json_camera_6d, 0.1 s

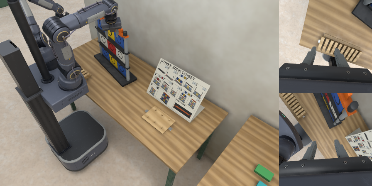R -168 -351 1283, -6 45 89, 97 -20 17, 50. L -622 -489 1759, 0 68 73, 89 34 -32, 51. Base. Camera 1227, -1 -68 -73
{"right": {"position": [-0.168, -0.351, 1.283], "rotation": [-0.254, -0.869, 0.424, 0.965, -0.200, 0.169], "gripper": 0.050}, "left": {"position": [-0.622, -0.489, 1.759], "rotation": [0.465, -0.648, 0.603, 0.885, 0.341, -0.316], "gripper": 0.051}, "base": [0.000, 0.000, 0.000]}

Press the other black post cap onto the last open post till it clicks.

{"done": true}
